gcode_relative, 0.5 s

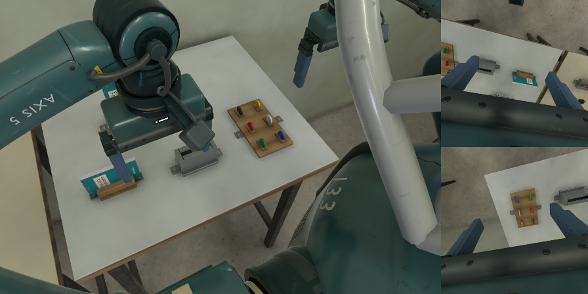R 375 -181 1103, 0 0 -100, 0 100 0, 110. L 312 165 1119, 0 0 -100, 0 100 0, 110. Base. Camera 53 215 1492, 52 -28 -81, -46 -89 2

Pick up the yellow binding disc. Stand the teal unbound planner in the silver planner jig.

T1 G91 G1 X13.9 Y0.4 Z-13.9 A0.0 B0.0 C0.0 S70.0
T2 G91 G1 X11.0 Y8.5 Z-9.9 A-2.4 B2.7 C3.4 S70.0
